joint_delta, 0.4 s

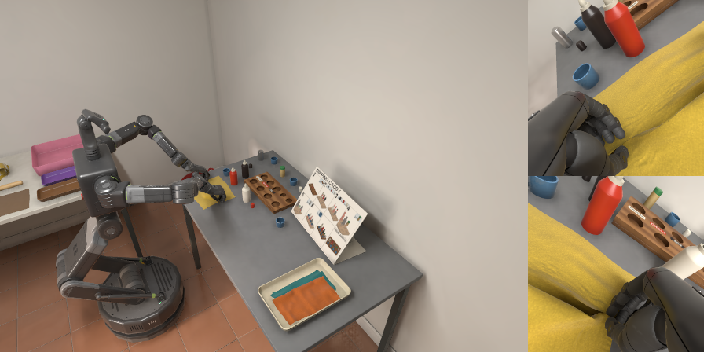R joints 96 32 -119 96 43 -47 92, 560 -118 14, 3 10 -99, 100 2 4, 0, tips 16 44 121, 21 59 124, 4 58 124, -13 56 121, -28 58 109. L joints 98 29 -123 98 42 -47 98, 549 94 13, 4 -10 -99, -100 4 -4, 11, tips 16 -38 121, 21 -62 124, 4 -65 123, -12 -65 122, -28 -68 110. Torso joints 268. Base. Camera 60 -1609 1281, 39 71 -58, 87 -49 -2

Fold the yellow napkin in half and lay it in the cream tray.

R497499499497500501500500t500508497i500494498m500499500r500501500l500500500 L497496500486507508491490t500494499i499506499m500504501r500505500l500506500 B500500500
